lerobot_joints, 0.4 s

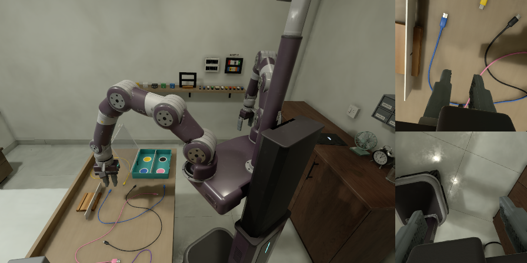R joints 38 24 29 102 0 25 -38, 343 -408 171, 0 0 -100, 0 -100 0, 94. L joints 40 42 23 88 -1 27 -70, 377 457 115, -1 0 -100, -51 -86 1, 26. Torso joints 793. Base. Camera -366 533 815, 67 -52 -53, -59 -81 4
{"right_j1.pos": 37.9, "right_j2.pos": 24.2, "right_j3.pos": 29.5, "right_j4.pos": 101.8, "right_j5.pos": 0.1, "right_j6.pos": 24.7, "right_j7.pos": -38.1, "right_grip.pos": 100, "left_j1.pos": 40.2, "left_j2.pos": 42.4, "left_j3.pos": 23.2, "left_j4.pos": 88.2, "left_j5.pos": -0.6, "left_j6.pos": 26.7, "left_j7.pos": -70.0, "left_grip.pos": 28, "t1.pos": 792.7, "forward.pos": 0.0, "left.pos": 0.0, "turn_left.pos": 0.0}

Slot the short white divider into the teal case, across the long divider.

{"right_j1.pos": 37.9, "right_j2.pos": 24.2, "right_j3.pos": 29.5, "right_j4.pos": 101.8, "right_j5.pos": 0.0, "right_j6.pos": 24.6, "right_j7.pos": -38.0, "right_grip.pos": 100, "left_j1.pos": 46.9, "left_j2.pos": 56.3, "left_j3.pos": 16.2, "left_j4.pos": 70.7, "left_j5.pos": -0.4, "left_j6.pos": 37.0, "left_j7.pos": -77.9, "left_grip.pos": 28, "t1.pos": 792.7, "forward.pos": 0.0, "left.pos": 0.0, "turn_left.pos": 0.0}
